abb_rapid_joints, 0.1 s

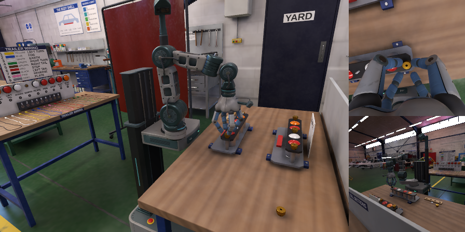R joints 57 -65 -13 124 -1 69 157, 404 -97 129, -1 0 -100, -84 -54 0, 36, tips 0 -28 157, 27 0 158, 0 27 157, -28 0 158. Torso joints 537. Base. Camera 625 -943 524, -48 81 -35, 87 48 -7
MoveAbsJ [56.6,-65.4,-12.7,124.2,-0.8,68.8,157.0], vmax, fine, tool0;
g_MoveTo 35.8;
Set_thumb [0.0,-27.9,157.1];
Set_index [27.4,0.0,157.6];
Set_middle [0.0,26.9,157.3];
Set_ring [-27.6,0.0,157.5];
Set_torso [537.1];
Set_base [0.0,0.0,0.0];

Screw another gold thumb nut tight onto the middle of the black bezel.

MoveAbsJ [56.7,-64.8,-12.1,123.1,-0.8,69.3,156.3], vmax, fine, tool0;
g_MoveTo 37.3;
Set_thumb [0.0,-27.2,156.8];
Set_index [28.1,0.0,157.4];
Set_middle [0.0,28.9,157.3];
Set_ring [-28.1,0.0,156.8];
